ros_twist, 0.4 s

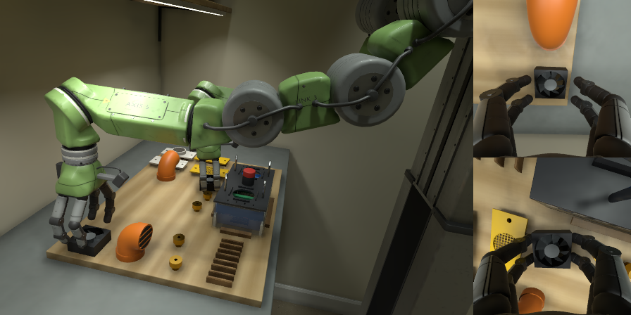R 475 -85 38, -8 -12 -99, -31 95 -9, 55, tips 18 -35 146, 18 36 146, -18 36 146, -18 -35 146. L 640 259 66, 0 0 -100, 0 100 0, 67, tips 18 42 147, 18 -41 147, -18 -41 147, -18 41 147. Base. Camera 277 735 473, 14 -91 -39, -98 -19 10

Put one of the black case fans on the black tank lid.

right_twist: {linear: {x: 0.000, y: -0.001, z: 0.013}, angular: {x: 0.00, y: 0.00, z: 0.00}}
right_gripper: {position: 0.040}
right_thumb: {thumb_x: 0.000, thumb_y: 0.000, thumb_z: 0.000}
right_index: {index_x: 0.000, index_y: 0.000, index_z: 0.000}
right_middle: {middle_x: 0.000, middle_y: 0.000, middle_z: 0.000}
right_ring: {ring_x: 0.000, ring_y: 0.000, ring_z: 0.000}
left_twist: {linear: {x: 0.000, y: 0.000, z: 0.000}, angular: {x: 0.00, y: 0.00, z: 0.00}}
left_gripper: {position: 0.067}
left_thumb: {thumb_x: 0.000, thumb_y: 0.000, thumb_z: 0.000}
left_index: {index_x: 0.000, index_y: 0.000, index_z: 0.000}
left_middle: {middle_x: 0.000, middle_y: 0.000, middle_z: 0.000}
left_ring: {ring_x: 0.000, ring_y: 0.000, ring_z: 0.000}
cmd_vel: {linear: {x: 0.000, y: 0.000}, angular: {z: 0.000}}
